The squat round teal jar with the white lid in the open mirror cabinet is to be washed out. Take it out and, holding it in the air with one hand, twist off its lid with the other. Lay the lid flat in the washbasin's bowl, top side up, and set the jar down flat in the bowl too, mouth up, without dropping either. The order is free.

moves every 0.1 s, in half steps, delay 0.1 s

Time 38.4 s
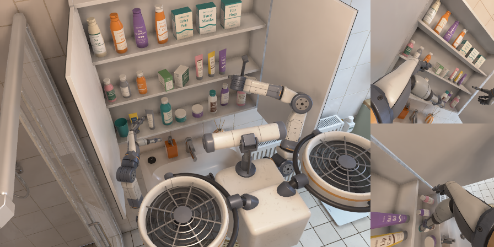C546 R550732551472550582593536510096t515488623i521606624m504606625r487607622l472604602e599716488 L446734477572512568562534429096t515512623i521394624m504394625r487393622l472396602e435804419

hold
R500494500 L500494500
R500480500e500482500 L500480500e500480500
R500464500e500464500 L500464500e500464500
R500454500e500456500 L500454500e498454500
R500450500e498456498 L500450500e496450497
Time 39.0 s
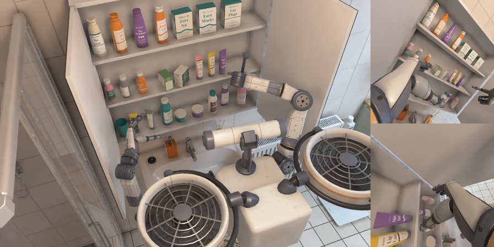C546 R550725551472550582593536510096t515488623i521606624m504606625r487607622l472604602e598709487 L445727477572512568562534429096t515512623i521394624m504394625r487393622l472396602e435797419

R500454500e498458500 L500454500e498454500
R500464500e502460500 L500464500e502464502
R500480500e504468503 L500480500e508480503
hold
hold
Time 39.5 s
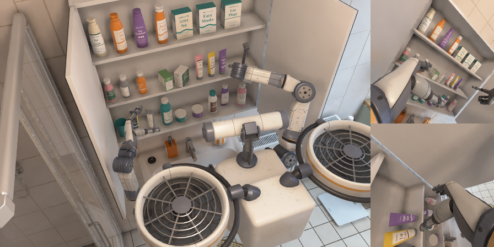C546 R550717551472550582593536510096t515488623i521606624m504606625r487607622l472604602e599700488 L446719477572512568562534429096t515512623i521394624m504394625r487393622l472396602e435789420

hold
hold
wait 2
Li501500500r500508501l500501501
Li502500500m501500500r500538496l502520507
Lm502500500r502563471l505552498
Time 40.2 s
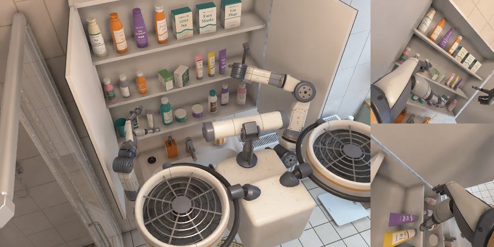C546 R550717551472550582593536510096t515488623i521606624m504606625r487607622l472604602e599701488 L445719477572512568562534429096t515512623i522395624m504394625r487407623l472401605e435789419

Li502500500r502554450l507562471
Lr502527451l505541452
Lr501505473l502514462
Ll500500482
Lr500499497
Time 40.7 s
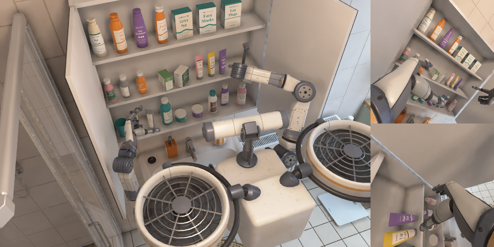C546 R550717551472550582593536510096t515488623i521606624m504606625r487607622l472604602e599701488 L445719477572512568562534429096t515512623i524395624m506394625r490460568l478462562e435789419

Rm500499500 Ll501500498
Ri498500500m500485500r500492501l500499501
Ri496500500m500453485r500462496l502480507
Ri495500500m501445465r502437471l505448498
Rm502458453r502447450l507438471
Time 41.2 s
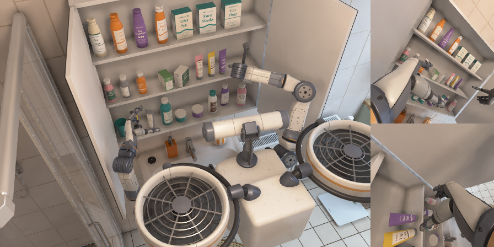C546 R550717551472550582593536510080t515488623i517606624m504561611r487566616l474580609e599701488 L446719477572512568562534429096t515512623i524395624m506394625r490460566l479461560e435789419

Ri498500500m502482464r502474451l505459452
Rr501495473l502486464
Rl500499485
Rr500500498l501500498
R487502502497494504500r500500498l501500498 L497500508501500492500t500489501i500515501m500512500
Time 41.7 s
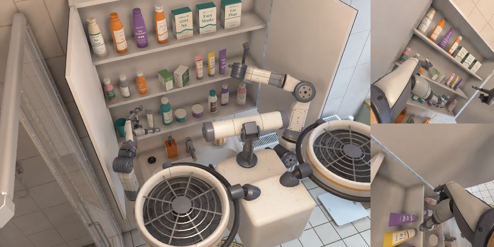C546 R550717551472550582593536510072t515488623i516605624m506543575r490540567l479538564e599701488 L446719477572512568562534429096t515512623i524395624m506394625r490460566l479461560e435789419

R463506501494484509500l501500498 L492498521506502481500
R435510502491472517500r500500499 L487498538510506467500t500487501i500513500m500512500
R409510500488462522500l500500498 L484498554514508454500t500495501i500499500m500502500
R393508495484454530500 L487500563518510444500t501480500i499508500m500510499r500500498l500499498
R386504490483450536500 L492500568519514440500t500496500i500503500m500505500r501500500l500499500
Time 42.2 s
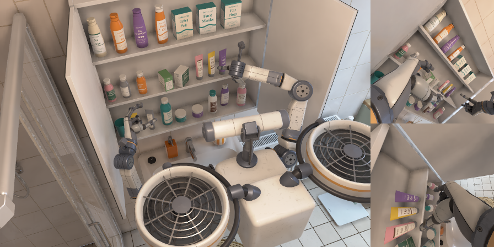C546 R529719550442549565579553530072t515488623i516606624m506543575r490540566l479538561e596703493 L443718488575480564567519428071t515495625i524410626m506408625r490460566l479461560e440797424

R389494482485450538500l500501499e489518528 L498498569519516440500
R391484474485450540500e489520526 L504498566521518439500r500500501
R398474469486452544500e489524528 L513496561523520441500t500502500i500499500
R404466467486454546500 L520496558523524441500
R415458464485458548500 L525494551522526443500e557532565
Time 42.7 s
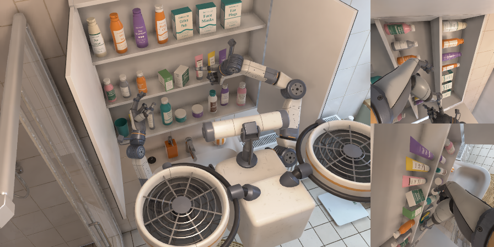C546 R500713542407525526535581547072t515488623i516606624m506543575r490540566l478539560e592709501 L444715504559431541557499418067t515494625i524413626m506412625r490460566l479460560e451807438

R424452462487458550500 L530492546522528445500e569530569
R438444462487462550500 L536490539524528447500e579524571
R449438464487466550500 L539490533524530447500e579518559
R459434466485468552500 L540492526526532448500e569512543
R469432470485472552500 L538492517527534450500e578508542
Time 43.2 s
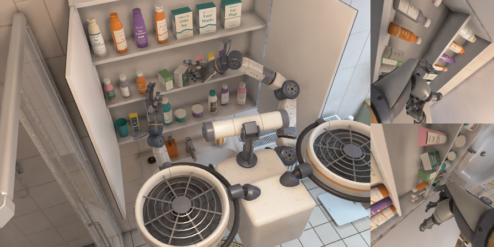C546 R483696531402480492479590538072t515488623i516606624m506543575r490540566l478539560e589718509 L453711513522403510530497405067t515494625i524413626m506412625r490460566l479460560e471813454

R478432474485474550500 L537492511527534450500e593504545
R488430476483476552500 L537492509527536450500e596498540
R500432480481478549500 L536494502529536454500e575496526
R506434481481480549500 L535496498531536455500
R511438486479482549500 L531498495531536455500e476500498
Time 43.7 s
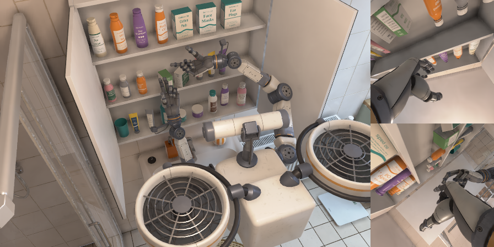C546 R482675525426436480433573515072t515488623i516606624m506543575r490540566l478539560e584729515 L461709513475405483499518402067t515494625i524413626m506412625r490460566l479460560e490813462

R514442488477484547500 L525504494531536455500e453494500
R521444494473484546500 L524508492532538455500e462488509
R529450497474484544500 L522508492532536457500e474484518
R535456500472484544500 L520510491534536457500e482478523
R536462502470486541500 L518514493536536458500e485476528
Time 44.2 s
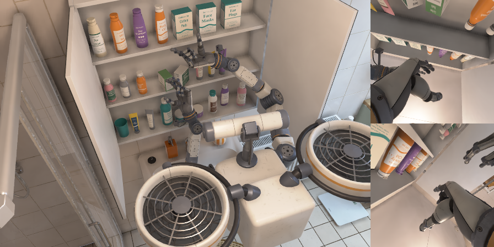C546 R490660524462408491408539490072t515488623i515606624m506543575r490540566l478539560e578740519 L466712511433431474481550415067t515494625i524413626m506412625r490460566l479460560e482810465

R535468506467486539500 L515518495536536458500e486474530
R537474509467484537500 L513520496536536458500e488470530
R539480511465484536500 L512524500538536458500e489468528
R538488515463486534500 L511528504540534458500e491468529
R536496517462484530500 L511532508540534458500e491466529
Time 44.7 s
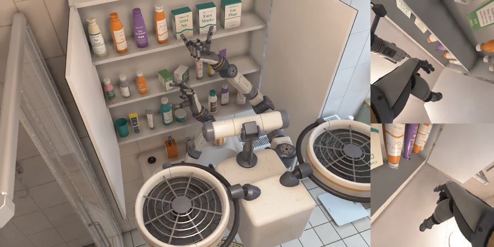C546 R501653528495402519404499471072t515488623i515606624m506543575r490540566l478539560e570751520 L469719511405471485483583446067t515494625i524413626m506412625r490460566l479460560e479802473

R533504518461482527500 L510534512540534460500e491466527
R529510519459482525500 L509538518540534460500e494470523
R525516521459482523500 L508540524542534459500e513484517
R519524520458482521500 L511544528542534457500e533500510
R515532519456480517500 L512550533542532459500e536508504
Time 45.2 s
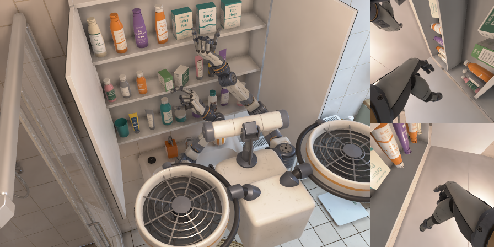C546 R510657535510417555414465462072t515488623i515606624m506543575r490540566l478539560e566758519 L472731517401509513507598483067t515494625i524413626m506412625r490460566l479460560e481796478

R511538516457480513500 L510554536542530459500e520502504
R505542515459478511500e500516500 L509558540542530457500e505494505
R498548514460478509500e514506502 L511562543542528457500e502496502
R494554513459478505500e525496507 L510568545541526454500e502500500
R492556511459480501500e531492508 L510574546541524453500e503504496
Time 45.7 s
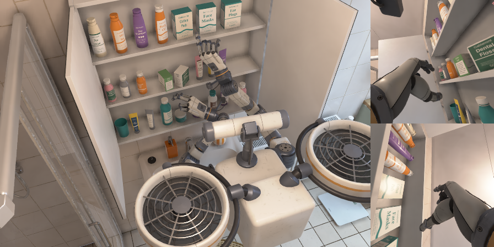C546 R510671540502446584427442464072t515488623i515606624m506543575r490540566l478539560e568761519 L475749530419535547546588514067t515494625i524413626m506412625r490460566l479460560e483797479

R486562508460478497500e535488506 L510578546541522451500e505510493
R481566505460478495500e530494505 L508584546540518448500e506514491
R479570504463480493500e518508501 L506588544538514446500e506516489
R477572502463480489500 L505594541536510446500e502518486
R473578501464480487500 L503598537537506444500e505522483
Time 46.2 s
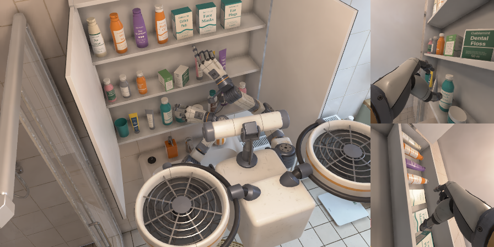C546 R504690542482479596430434473072t515488623i515606624m506543575r490540566l478539560e575762520 L479773543448545572583548530067t515494625i524413626m506412625r490460566l479460560e484801476

R476572500468480486500 L501594529532500445500e506520481
R478568500472482487500 L500586522527498450500e507520481
R484554499478488488500 L501568514521496461500e501514486
R486540499485492491500 L501548508513496472500e499508492
R492524499491494494500 L499528504507496481500e501506494
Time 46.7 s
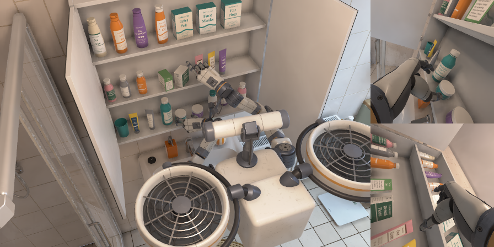C546 R498708542468504595426436478072t515488623i515606624m506543575r490540566l478539560e576766520 L480794549465545582593504538067t515494625i524413626m506412625r490460566l479460560e485805472

L500512502
hold
hold
hold
hold
L499506516498496500500t500501500i500499500e499486514
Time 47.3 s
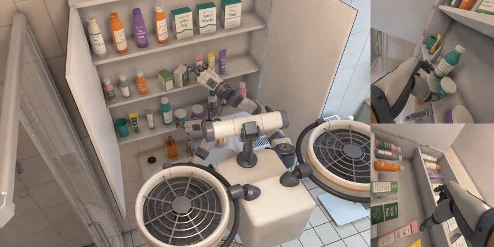C546 R498709542467506594426436478072t515488623i515606624m506543575r490540566l478539560e577766520 L480795549466546582592500539067t515494625i524413626m506412625r490460566l479460560e485805472

L500516533494492497500e503472529
R500500502 L494526544492490497500e504462535
L487534548491490496500e504458535
L482534545494492497500e501462529
L483530536e496472520
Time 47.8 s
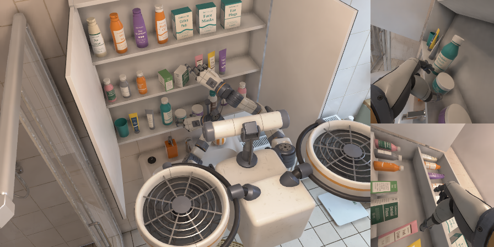C546 R498709542467506594426436478072t515488623i515606624m506543575r490540566l478539560e577766520 L477803560460551576589500546068t515495625i524412626m506412625r490460566l479460560e486796480

L485524528e491478515
L488518522e494482511
L491512517e496486509
L494508511e499492506
L497504506e499494504
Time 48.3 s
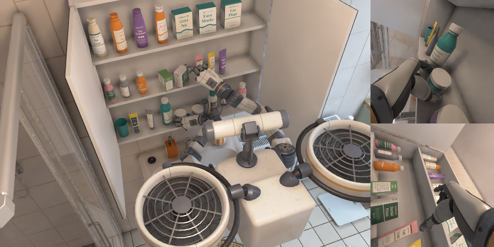C546 R498709542467506594426436478072t515488623i515606624m506543575r490540566l478539560e577766520 L475807566460551576589500546068t515495625i524412626m506412625r490460566l479460560e485791483

hold
hold
hold
L502502502t500491500i500511500m500512500
hold
L502500502t500491500i500511500m500512500
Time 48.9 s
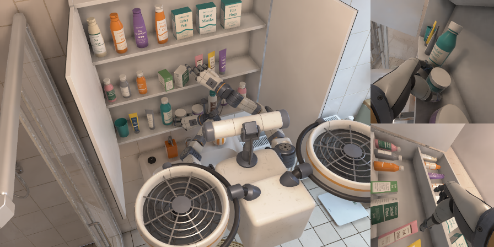C546 R498709542467506594426436478072t515488623i515606624m506543575r490540566l478539560e577766520 L475808566461551576589500546058t515491625i524417626m506418626r490460566l479460560e485791483

Lt500501500i500500499m501500500
Lt501483498i499507499m500506498r500500498l500500498
Lt502465493i498515498m500514496r500500497
Lt504454487i498522496m499521493l501500497
Lr500500497
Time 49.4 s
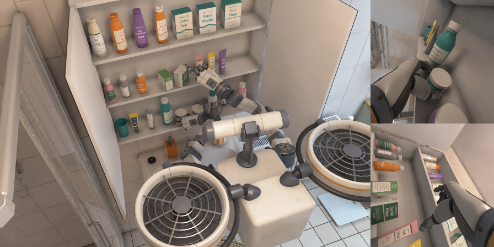C546 R498709542467506594426436478072t515488623i515606624m506543575r490540566l478539560e577766520 L475808566461551576589500546052t515488625i523419625m506421625r490460564l479460558e486791483

R498502500 Lt505454485i498526494m499525491r500500497l501499498e495494503
R498510500494502499500 L500496498m500525492l500500498
R498520502487502496500 L501490496r500500497l500500498
R495532503481502493500 L506486489e487496502
R495544505475502491500 L511486482r500499497l500499498e484496501
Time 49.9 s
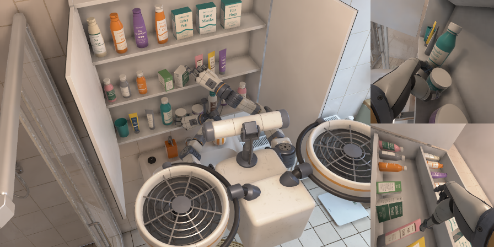C546 R497713542469515594424437485072t515488623i515606624m506543575r490540566l478539560e576766520 L475806565461551576589500546052t515488625i524420625m507422625r490460560l479460555e484790483

R495558505468504488500 L518488469e487512492
R495564503466504488500 L522490459e497524485
R496554501472502489500 L519494463r500499498l500499498e501524484
R498542500479502490500 L515496472e504520487
R500542500479502490500 L515498472500500500500e518534481
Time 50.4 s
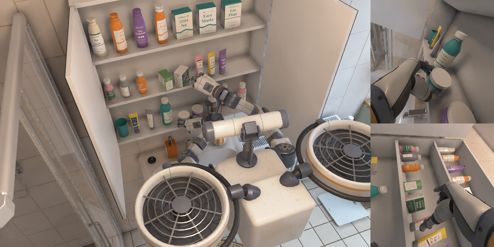C546 R497729543474542587418443503072t515488623i515606624m506543575r490540566l478539560e573768519 L480804557461551576589500546052t515488625i524420625m507422625r490458557l478458552e482794480

R498556500472500487500 L518498467500506500500r499499499l500500499e526550466
R498574498465498481500 L515504462500526502500e493560446
R501592496458496476500e506508499 L512510457499548504500
R501604492454494471500e510510500 L508518455499560504500
R502610490452490471500e505524495 L510524455499566506500
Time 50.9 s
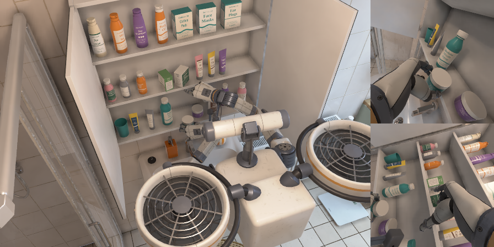C546 R497752541482572567409462517072t515488623i515606624m506543575r490540566l478539560e574770519 L484806546484552584598502517052t515488625i524420625m507422625r490458556l478458551e475808465

R504614487450484471500 L512532455497566506500
R507614481450478473500 L510538457497566506500
R508618477451472477500 L508548457497566506500
R509616473453468481500 L508554457495562505500e409458408
R510616469456464486500 L508562457493560507500e418446422
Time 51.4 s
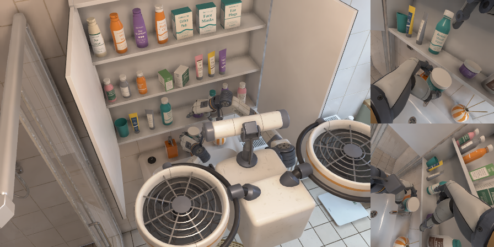C546 R499784534492597524401491506072t515488623i515606624m506543575r490540566l478539560e576782515 L489818534532555577590507457052t515488625i524420625m507422625r490458556l478458551e449805438

R510616467461462493500 L505568458491560506500e433440433
R508616465467460502500 L506572456489556506500e448444448
R507616463476460508500 L504574454487554506500e462450465
R506606467486466512500 L506566456487546504500e473460479
R507592471494470513500 L505554462487538502500
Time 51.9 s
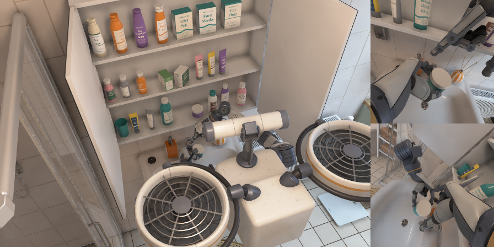C546 R500816524488599494405487473072t515488623i515606624m506543575r490540566l478539560e581798507 L491837521561564546557504418052t515488625i524420625m507422625r490458556l478458551e436792426

R506568479498478512500 L505538470489528502500
R505548485499486508500 L504524480493520503500
R501524492501494504500 L502512490
R501508496
R500500498500500500500
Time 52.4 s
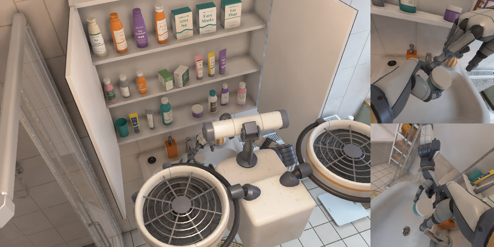C546 R501827520482598492410481462072t515488623i515606624m506543575r490540566l478539560e583803502 L492844515566567533544501410052t515488625i524420625m507422625r490458556l478458551e434788426

hold
hold
R500504500e498506500 L500504500e498502502
R500516500e498516500 L500516500e498514502
R500530500e500530500 L500530500e498528500
R500540500e500538500 L500540500e500540500
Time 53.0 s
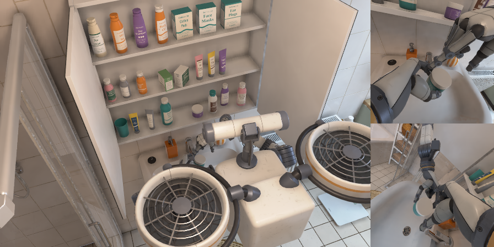C546 R501831520482598492409481462072t515488623i515606624m506543575r490540566l478539560e583807502 L492848515566567533544501410052t515488625i524420625m507422625r490458556l478458551e434791426

R500550500e500544498 L500550500e502546498
R500550500e500544498 L500548500e502546498
R500544500e500542500 L500542500e500542498
R500540500e500542500 L500540500t506454485i498525495r500499500e500540500
R500540500e500540500 L500538500e500540500
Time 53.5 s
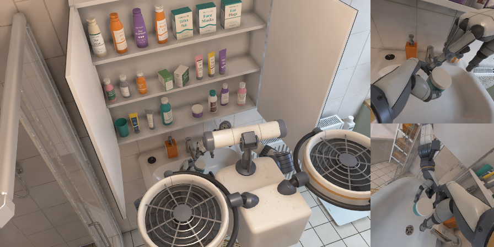C546 R501843520483598492409481462072t515488623i515606624m506543575r490540566l478539560e583818502 L492860516566567533544500410052t515488625i524420625m507422625r490457556l478458551e435804426

R500540500e500540500 L500540500e500540500
R500540500e500540500 L500540498e500540500
R500540500e500540500 L500540500e500540500
R500536500e500538502 L500536500e498536500
R500538500e500540502 L500538500e498538500
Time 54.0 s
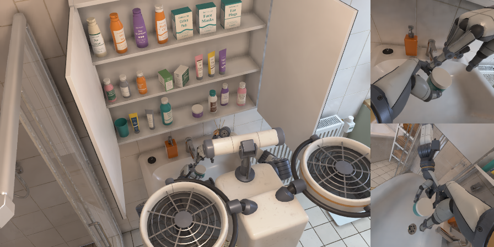C546 R501854520482598492409481462072t515488623i515606624m506543575r490540566l478539560e583829502 L493871516566567533544500410052t516488625i524420625m507422625r490457556l478458551e435815426

R500542500e500542500 L500540500e498540498
R500540500e500540500 L500538500e500540498
R500538500e500538500 L500538500e498538500
R500530500e500538502 L500532500e496534499
R500522500e499532504 L498520500e494526499
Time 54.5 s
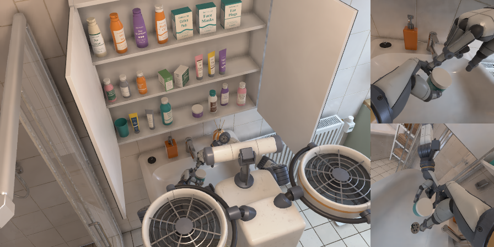C546 R501865520483598492409481462072t515488623i515606624m506543575r490540566l478539560e583840502 L493882516566567533544500410052t516488625i524420625m507422625r490457556l478458551e434825426

L500506500e496510499
hold
hold
hold
hold
R492520499500500502500t500506502i500494502
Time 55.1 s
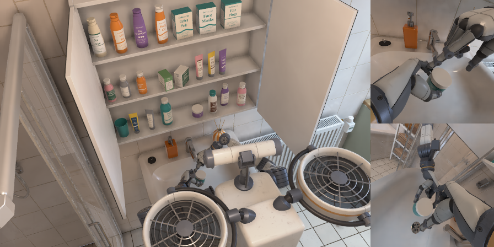C546 R501866520482598492409481462072t515488623i515606624m506543575r490540566l478539560e583842502 L493882516566567533544501410052t516488625i524420625m507422625r490457556l478458551e434827427

R486538499499500504500t500512501i500489501 Lt503454485m498524492
R486544499i500488501
R488542500500498502500t500511500i500489500
R492534499t500511500i500488500
R494524497500500502500t500512500i500488500
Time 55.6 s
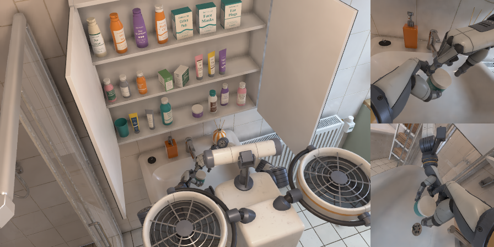C546 R498875520481598491410479461050t515502624i516590625m506543575r490540566l478539560e581845500 L493883516566567533544501410052t516488625i523420625m504423625r490457556l478458551e434827427

R498512500t500512500i500489500
R500506500t500511500i500503500
Rt501514499i501484499m500500498r500500499l500500499
Rt502530495i503466493m500500497r500500497l501500497 L500498500500502498500
Rt503541488i505451485m500500497
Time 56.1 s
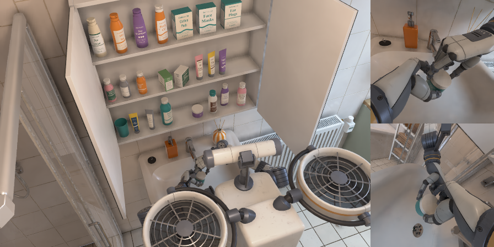C546 R498877519480598491410478462037t515512625i516585626m506543574r490540565l478539559e581845499 L492883516566567533544500410052t515488625i523420625m504423625r490457556l478458551e434827427

Rt503542488i505454485m500500497r500500497l501501497 L500498500500500500500
Rt504544486i505453484m500500497r500500497l501501497
Rm500500497 L500498498
Rm500500497r500500497l500500498
hold
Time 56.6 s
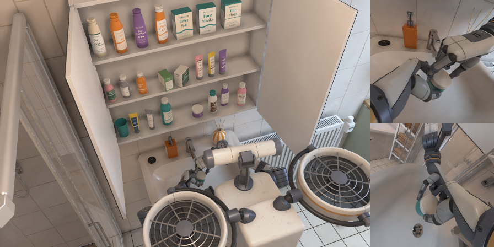C546 R498877519480598491410478462035t515513624i516584625m506543569r490540561l479540555e581845499 L492883516567567532543500410052t515488625i523420625m504422625r490457556l478458551e434826427

Rm500500497r500501497l500500498 Lt504454485i499525495
hold
Rt503542487m500500497r500501498l500501498
hold
hold
Rm500501499r500501499l500501499
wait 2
Rm500501499r499502499 L500500500503500496500t501475496i500513499m501512497
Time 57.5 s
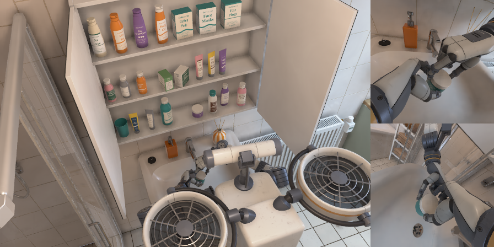C546 R498877519480598491410478462036t515513624i516584625m506544563r490542556l478542551e581845499 L492883516567567532543500410052t514488625i523420625m504422625r490457556l478458551e434826427

R500502500500504500500 L500502500504500491500t500501500i500501500m500501500
R500500500496520497500 L500504498507500483500t500502500i500498500m500498500
R500500500492540497500 L500504498512500478500t501504500i500496500m499496500
R498500498487566494500 L501508496512500476500t501510499i500490500m500490500r500501502l500501501
R498500498481588491500 L501510496512500476500t502519498i500481499m501479499r500500504l501503503
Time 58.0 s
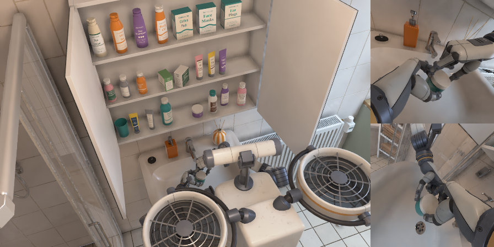C546 R498878519481598491403480490036t515513624i516584625m506545563r490543556l478542551e585849495 L493883515576553537543500410063t514494625i523414626m504416626r490457556l478459551e438833420

R498498498479598490500e511538441 L498508498510500479500t501513499i500485499r500501505l500501504
R498496500479602492500 L498506498507498485500t500505500i500495499m502492499r500503505l501501503
R496496499479602490500 L498502500505498493500t500498501i500502500m501501500r500503504
R498498500477600490500e447526446 L500502500r500502503l500499503
R498500500477602490500e448506483 Lm500502500r500500502l500500503
